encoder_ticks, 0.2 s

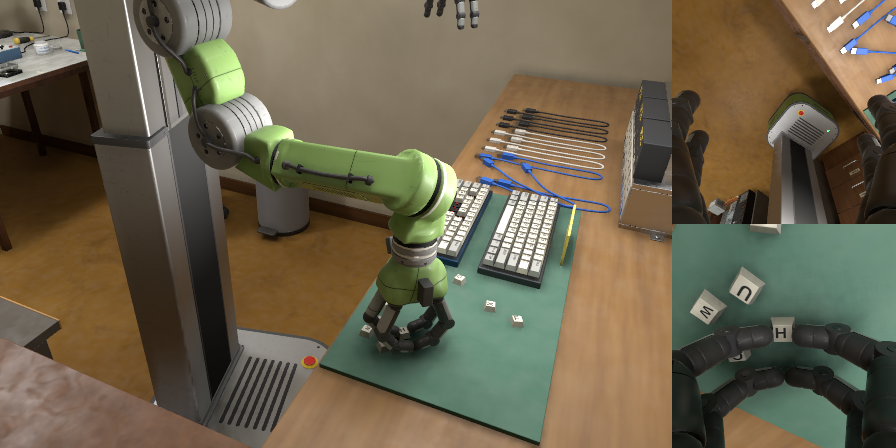R joints 21 -8 20 84 141 114 94, 417 -334 811, 3 -4 -100, 89 46 0, 12, tips 18 -15 131, 18 13 130, -18 8 131, -18 -8 131. L joints 39 -5 93 30 106 163 -168, 424 476 1116, 0 0 -100, 56 -83 0, 126, tips 18 74 147, 18 -74 147, -18 -74 147, -18 74 147. Torso joints 807. Base. Camera 429 -938 1378, -17 84 -52, 98 20 0
2286,1955,2271,3005,3649,3343,3121,12,18,-15,131,18,13,130,-18,8,131,-18,-8,131,2493,1988,3108,2392,3258,3907,132,126,18,74,147,18,-74,147,-18,-74,147,-18,74,147,807,0,0,2048

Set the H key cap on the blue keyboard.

2286,1955,2271,3005,3649,3343,3121,8,18,-12,130,18,9,129,-18,5,129,-18,-5,129,2493,1988,3108,2392,3258,3907,132,126,18,74,147,18,-74,147,-18,-74,147,-18,74,147,807,0,0,2048
